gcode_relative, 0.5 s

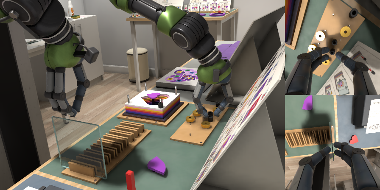R 407 -188 167, 0 -7 -100, 0 -100 7, 7, tips 0 -13 145, 12 11 147, -12 11 147. L 592 155 36, -7 -3 -100, 90 42 -8, 16, tips 0 17 145, 12 -16 146, -12 -16 147. Base. Camera 850 -637 414, -48 80 -36, 87 49 -8

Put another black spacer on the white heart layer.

T1 G91 G1 X0.0 Y0.0 Z0.0 A0.0 B0.0 C0.0 S6.8
T2 G91 G1 X1.1 Y-0.1 Z-6.4 A0.0 B0.0 C0.0 S15.7
